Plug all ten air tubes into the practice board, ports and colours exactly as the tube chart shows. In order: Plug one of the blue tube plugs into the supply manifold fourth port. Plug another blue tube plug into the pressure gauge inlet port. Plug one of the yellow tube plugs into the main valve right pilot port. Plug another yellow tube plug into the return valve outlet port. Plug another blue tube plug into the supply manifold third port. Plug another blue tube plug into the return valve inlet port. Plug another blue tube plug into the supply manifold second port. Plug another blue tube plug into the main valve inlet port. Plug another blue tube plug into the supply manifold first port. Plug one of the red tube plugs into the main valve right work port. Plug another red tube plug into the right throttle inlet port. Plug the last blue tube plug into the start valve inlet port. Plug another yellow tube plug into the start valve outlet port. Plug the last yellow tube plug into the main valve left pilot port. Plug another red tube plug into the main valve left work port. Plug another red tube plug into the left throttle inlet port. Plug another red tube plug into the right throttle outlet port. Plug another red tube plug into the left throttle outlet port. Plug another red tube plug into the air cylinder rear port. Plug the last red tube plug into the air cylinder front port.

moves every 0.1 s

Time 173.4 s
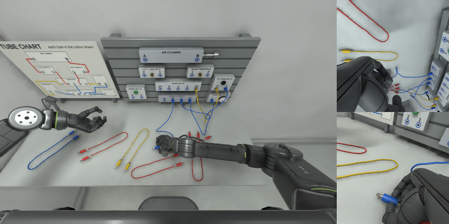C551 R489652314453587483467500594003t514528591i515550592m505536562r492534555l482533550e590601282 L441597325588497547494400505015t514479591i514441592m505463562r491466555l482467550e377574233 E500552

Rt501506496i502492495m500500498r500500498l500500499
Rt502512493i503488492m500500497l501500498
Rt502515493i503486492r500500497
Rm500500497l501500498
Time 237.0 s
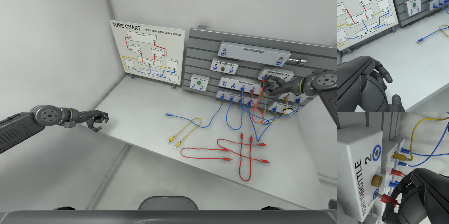C551 R611593371438501579500600500002t515528590i515548592m505538553r491536547l481535542e622577263 L430622327534593486460500408014t514479590i514441591m505463562r492466556l482467551e375565246 E500552

R502499501
R503499499
R504499499
R504499498t501507496
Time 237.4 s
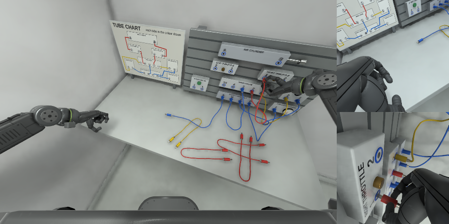C551 R612593372438501579500600500002t515528590i515548592m505538553r491536547l481535542e622577263 L430622327534593486460500408014t514479590i514441591m505463562r492466556l482467551e375565246 E500552

hold
Rt501509496i502491495
Rt501511495i502489494
Rt501513494i503488493
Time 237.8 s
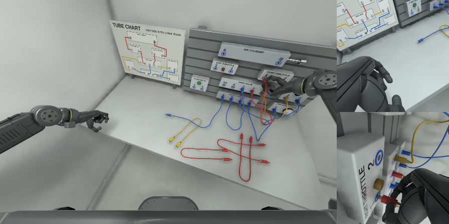C551 R613593371438501579500600500002t515528590i517548592m505538553r491536547l481535542e622577263 L430622327534593486460500408014t514479590i514441591m505463562r492466556l482467551e375565246 E500552

Rt501514492i501486491
Rt502516491i502484489
Rt502511494i503488493
Rt502512494
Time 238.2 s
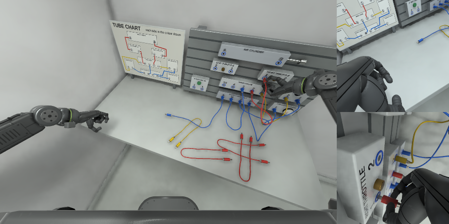C551 R613593371438501579500600500002t514528590i515548592m505538553r491536547l481535542e622577263 L430622327534593486460500408014t514479590i514441591m505463562r492466556l482467551e375565246 E500552

R500500500t501509496i502490495
R500500501t501510495i502489494
R501499503
R502499504t502512494i503488493
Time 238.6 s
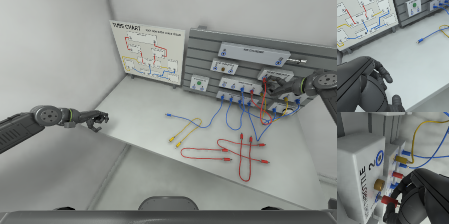C551 R613593372438501579500600500002t514528590i515548592m505538553r491536547l481535542e622577264 L430622327534593486460500408014t514479590i514441591m505463562r492466556l482467551e375565246 E500552

R502498505t502514493i503486491
R503498506t503516491i504484489
R503498506t503518490i504482488
R503498507t504519488i505480486
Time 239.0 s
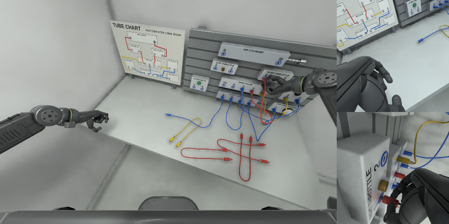C551 R613593373438501578500600499002t513529590i515549593m505538553r491536547l481535542e621577266 L430622327534593486460500408014t514479590i514441591m505463562r492466556l482467551e375565246 E500552

R503499507t504520487i505479484
hold
hold
hold
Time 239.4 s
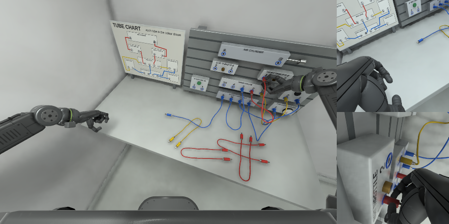C551 R614593375438501579500600499001t512529590i515549593m505538553r491536547l481535542e620577268 L430622327534593486460500408014t514479590i514441591m505463562r492466556l482467551e375566247 E500552

R500498499
R499498497t504516491i504482488
Rt504513494i503485491
R499499497t503510495i502487493
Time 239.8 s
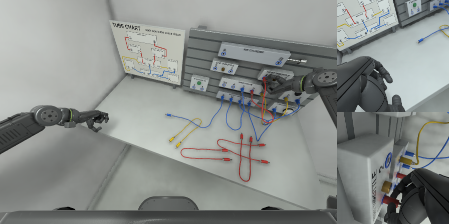C551 R613593374438501579500600500001t513529590i516549593m505538553r491536547l481535542e620577266 L430622327534593485460500408014t514479590i514441591m505463562r492466556l482467551e375566246 E500552

Rt503509496i502489494
Rt502507497i501490495
Ri499491495
Rt501506497i500492495
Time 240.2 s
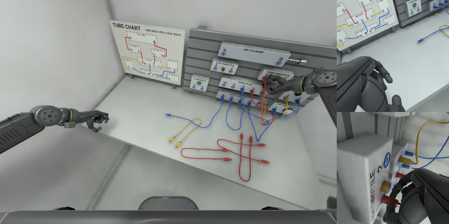C551 R613593374438501579500600500002t514529591i516549593m505538553r491536547l481535542e621577266 L430622327534593486460500408014t514479590i514441591m505463562r492466556l482467551e375565246 E500552

Ri500492496
Rt501505498i501493497l501500501
Rt501503499i501495498m500500502r500500502l501499502
hold
Rt501501499i501498498m500499503r500499502l501499502
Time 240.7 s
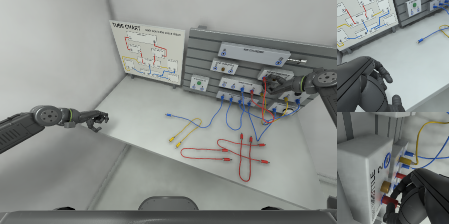C551 R613593374438501579500600500002t514528591i515549593m505537554r491536549l482534544e621577266 L430622327534593486460500408014t514479590i514441591m505463562r492466556l482467551e375565246 E500552

Rt500496501i499504499m500500505r500499503l501498502
Rt500493501i499509499m500500505r500498505l500499504
Rt500493500i499509499m500500505
Rm500500504r500499504l500500503
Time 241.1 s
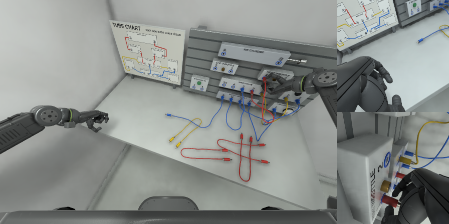C551 R613593374438500579500600500012t514522591i514556592m505537560r491534553l482533548e621577266 L430622327534593486460500408014t514479590i514441591m505463562r492466556l482467551e375565246 E500552

Rr500500502
Rm500500501
Rl500500501
hold
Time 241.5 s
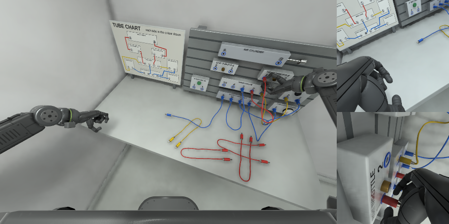C551 R613593374438501579500600500015t514521591i514559592m505537563r491534555l482533550e621577266 L430622327534593486460500408014t514479590i514441591m505463562r492466556l482467551e375565246 E500552

R500499497
R503499489
R506499479
R508498469
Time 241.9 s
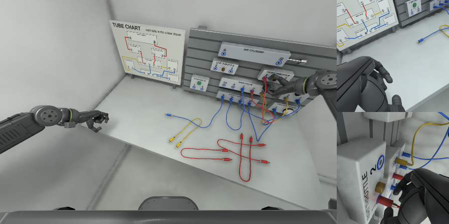C551 R615593370439501579500600500015t514521591i514559592m505537563r491534555l482533550e622577263 L430622327534593485460500408014t514479590i514441591m505463562r492466556l482467551e375565246 E500552

R507496462500499499500
R498490452498494493500
R485484444497488485500e524437450
R463484446497481476500
